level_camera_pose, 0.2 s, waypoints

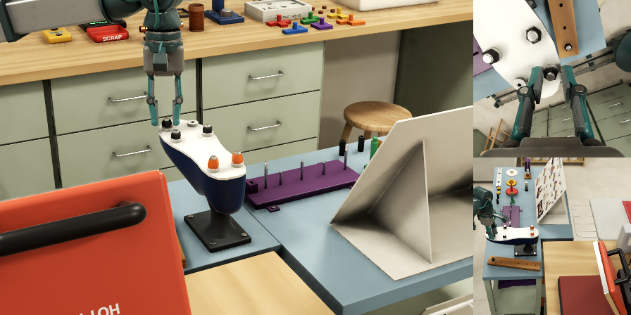R -127 495 1184, 0 99 -12, -100 -1 -7, 26. Base. Camera 667, 0 44 90, 100 -1 0
R468624546500599488400499493026 B500500500

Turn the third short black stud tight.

R469624546503600496427500432026
